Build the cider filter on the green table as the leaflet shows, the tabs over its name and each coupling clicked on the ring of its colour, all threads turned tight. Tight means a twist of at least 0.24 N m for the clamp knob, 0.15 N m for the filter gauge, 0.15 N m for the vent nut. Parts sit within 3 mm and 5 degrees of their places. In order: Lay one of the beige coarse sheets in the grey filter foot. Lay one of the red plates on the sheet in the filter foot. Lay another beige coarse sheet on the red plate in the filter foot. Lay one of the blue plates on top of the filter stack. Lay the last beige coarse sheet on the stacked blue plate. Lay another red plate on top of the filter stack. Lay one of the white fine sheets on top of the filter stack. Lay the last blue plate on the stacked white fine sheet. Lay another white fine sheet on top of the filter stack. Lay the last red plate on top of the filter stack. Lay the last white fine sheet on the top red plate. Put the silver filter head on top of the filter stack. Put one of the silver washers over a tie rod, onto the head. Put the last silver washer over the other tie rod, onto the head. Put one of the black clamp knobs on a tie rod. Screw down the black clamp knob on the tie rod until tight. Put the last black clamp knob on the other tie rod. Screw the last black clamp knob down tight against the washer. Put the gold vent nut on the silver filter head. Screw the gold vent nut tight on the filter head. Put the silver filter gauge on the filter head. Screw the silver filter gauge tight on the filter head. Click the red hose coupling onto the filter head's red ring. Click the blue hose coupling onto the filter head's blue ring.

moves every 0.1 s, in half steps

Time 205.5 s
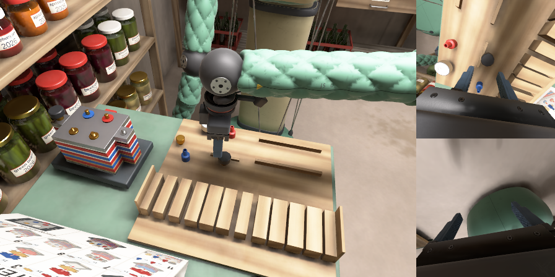C548 R471813490545587520490482598110e485645484 L504631361499600501492501400052e628567359

L534536497495488497500
L511520501
hold
hold
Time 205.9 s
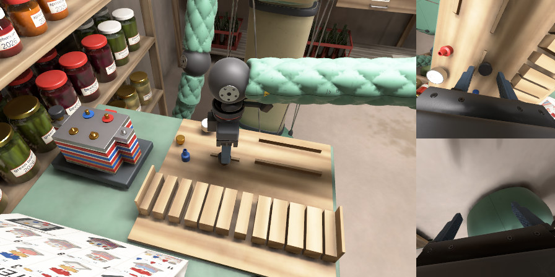C548 R471813490545587521490482598110e484645484 L507635360500600500495500400052e632569360

hold
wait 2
L496498502
hold
hold
